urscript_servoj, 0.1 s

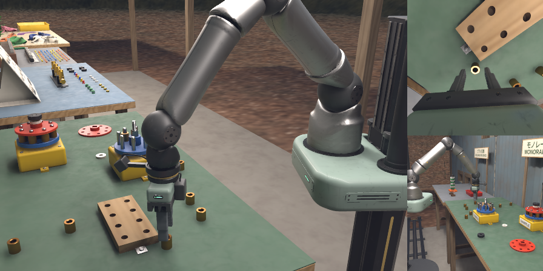R joints -32 43 1 97 -1 40 41, 496 301 49, 0 0 -100, -12 -99 0, 44. Torso joints 524. Base. Camera 434 1013 527, -3 -94 -35, -100 3 0
servoj([-0.5648, 0.7549, 0.0242, 1.6935, -0.0261, 0.6958, 0.7182])
rq_move(153)
set_torso([0.524])
set_base([0.000, 0.000, 0.0000])

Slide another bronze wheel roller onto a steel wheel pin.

sync()
